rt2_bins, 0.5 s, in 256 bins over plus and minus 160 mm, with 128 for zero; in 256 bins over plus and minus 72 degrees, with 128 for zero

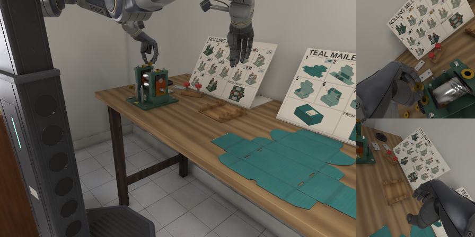R 375 -373 247, 0 0 -100, 94 35 0, 44, tips 15 17 124, 22 76 126, 4 76 126, -13 76 121, -27 78 109. L 470 90 178, 0 1 -100, -96 27 1, 18, tips 16 -30 124, 24 -63 125, 6 -62 125, -10 -41 57, -21 -40 52. Base. Camera -405 -717 411, 74 54 -41, 59 -81 0

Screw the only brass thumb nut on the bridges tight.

0 128 128 128 128 128 128 139 128 128 128 128 128 128 128 128 128 128 128 128 128 128 128 128 128 128 128 128 66 247 128 128 128 128 128 128 128 128 128 128 127 128 128 127 127 128 128 128
